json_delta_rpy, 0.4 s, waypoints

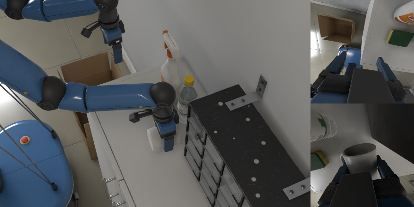R 561 -449 73, 2 -1 -100, -9 -100 1, 78. L 525 -88 147, 0 0 -100, 0 -100 0, 94. Camera 263 -1099 1239, 23 54 -81, 92 -40 -1

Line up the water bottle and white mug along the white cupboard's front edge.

{"right": {"position": {"x": -24.1, "y": 14.2, "z": 14.4}, "rotation": {"roll": 0.1, "pitch": -22.4, "yaw": 2.5}, "grip": 0.72}, "left": {"position": {"x": -0.5, "y": 0.1, "z": 0.4}}}
